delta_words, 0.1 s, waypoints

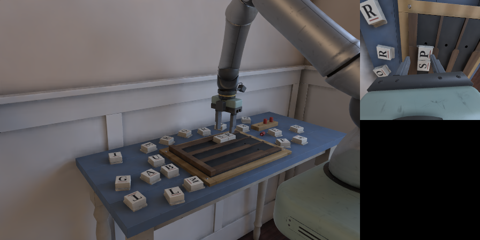R 179 351 977, 1 100 2, 70 0 -71, 54. Base. Camera 1212, 0 31 95, 100 -1 0

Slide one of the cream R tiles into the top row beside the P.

R left 43 up 6 away 55 tipaway 5 ccw 44 tipright 2 B500500500
